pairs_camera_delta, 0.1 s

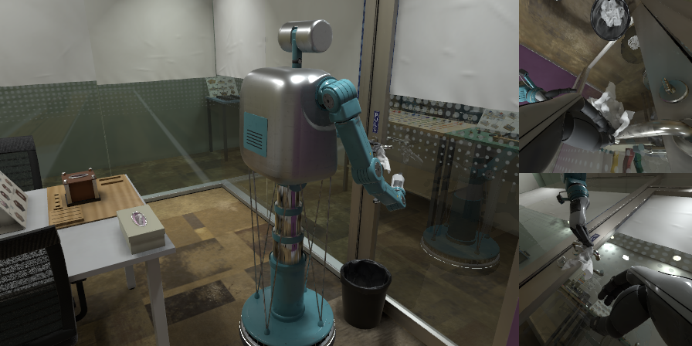R 651 58 1756, 38 20 90, 20 -97 13, 30, tips 15 24 124, 24 69 126, 7 70 125. L 591 -141 1876, 95 -14 26, -20 -95 23, 0, tips 13 -43 124, 21 -52 126, 4 -52 126. Base. Camera 1517, -2 -94 -34

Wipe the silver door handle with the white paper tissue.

R: position x=+0 y=+0 z=+0 grip=+1 thumb thumb_x=+0 thumb_y=+0 thumb_z=+0 | L: position x=-13 y=-10 z=+28 rotation rx=+0.1 ry=-0.1 rz=-0.3 thumb thumb_x=+3 thumb_y=-14 thumb_z=-5 index index_x=-1 index_y=+10 index_z=-4 middle middle_x=+1 middle_y=+5 middle_z=-2 | base forward=+0 left=+0 turn_left=+0.0
